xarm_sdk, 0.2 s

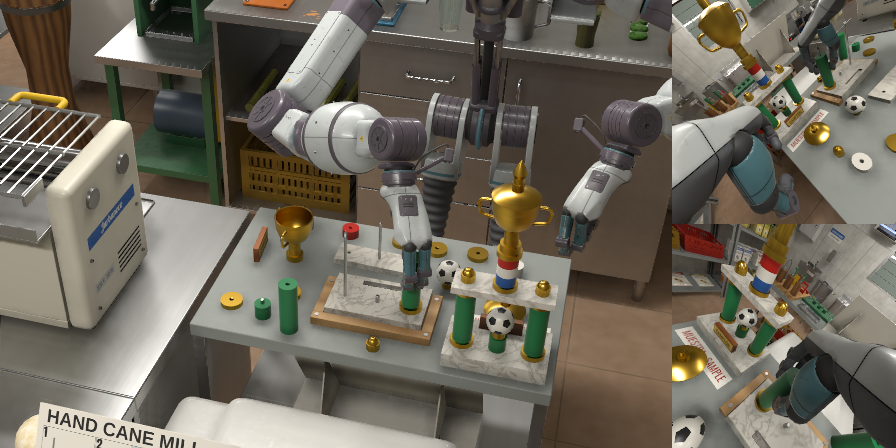R 721 -18 115, 0 -1 -100, 93 36 0, 25, tips 22 33 153, 34 81 154, 9 77 154. L 576 271 135, -1 0 -100, -94 34 1, 28, tips 24 -24 133, 25 -92 135, 9 -54 92. Base. Camera 2157 236 1273, -78 -22 -58, -27 96 0
right.set_servo_cartesian([720.5, -17.9, 115.3, -179.9, 0.7, 110.9])
right.set_gripper_position(180)
right.move_thumb(21.8, 33.4, 153.2)
right.move_index(34.1, 80.7, 154.2)
right.move_middle(8.7, 77.2, 154.5)
left.set_servo_cartesian([576.1, 271.4, 135.1, 179.6, -0.1, -109.9])
left.set_gripper_position(203)
left.move_thumb(24.0, -24.3, 133.1)
left.move_index(24.9, -91.9, 135.3)
left.move_middle(8.6, -54.4, 92.5)
base.move(0.0, 0.0, 0.0)

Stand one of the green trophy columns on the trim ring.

right.set_servo_cartesian([720.3, -18.0, 112.1, -180.0, 0.6, 111.0])
right.set_gripper_position(72)
right.move_thumb(23.0, 45.1, 150.9)
right.move_index(32.5, 75.8, 153.3)
right.move_middle(8.2, 72.1, 152.5)
left.set_servo_cartesian([576.3, 271.4, 134.8, 179.6, -0.1, -109.9])
left.set_gripper_position(201)
left.move_index(24.9, -91.9, 135.2)
left.move_middle(8.6, -54.5, 92.4)
base.move(0.0, 0.2, 0.0)
